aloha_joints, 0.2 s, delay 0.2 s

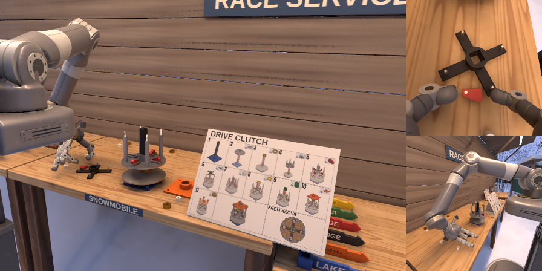R joints -25 71 34 91 -84 89 -126, 419 273 39, -1 -60 -80, -99 -13 11, 46, tips 0 -36 158, 30 125 157, 0 33 160, -30 121 160. Torso joints 875. Base. Camera -293 -740 496, 84 48 -27, 50 -86 5
[-0.441, 1.232, 0.591, 1.590, -1.465, 1.551, -2.196, 0.30, 0.000, -0.036, 0.158, 0.030, 0.125, 0.157, 0.000, 0.033, 0.160, -0.030, 0.121, 0.160, 0.875, 0.000, 0.000, 0.000]

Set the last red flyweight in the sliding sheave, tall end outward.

[-0.456, 1.282, 0.572, 1.554, -1.472, 1.524, -2.180, 0.30, 0.000, -0.036, 0.158, 0.030, 0.125, 0.157, 0.000, 0.034, 0.160, -0.030, 0.125, 0.156, 0.875, 0.000, 0.000, 0.000]
